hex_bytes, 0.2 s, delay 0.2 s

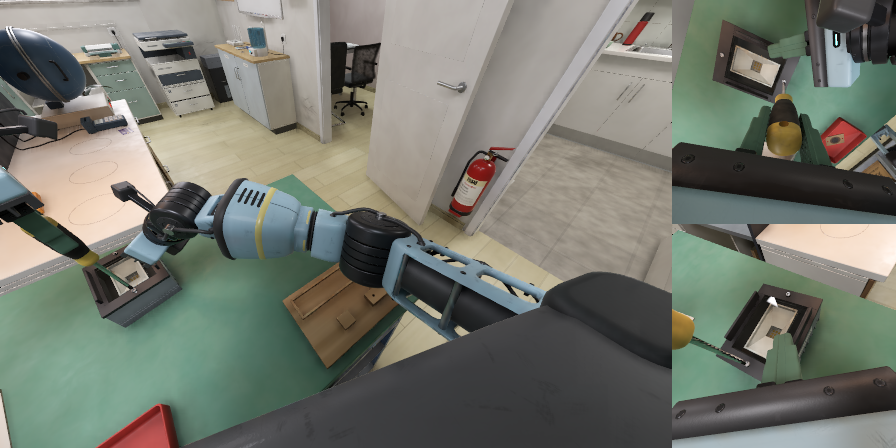R -406 380 282, -77 63 8, 11 0 99, 0. L -417 259 215, 0 100 -1, 85 0 -53, 33. Base. Head -18 47. Camera 500, 0 73 69, 100 0 0

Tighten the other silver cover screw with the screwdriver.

800800800800800800FEE80B8108047E980026CFF6800800800800800
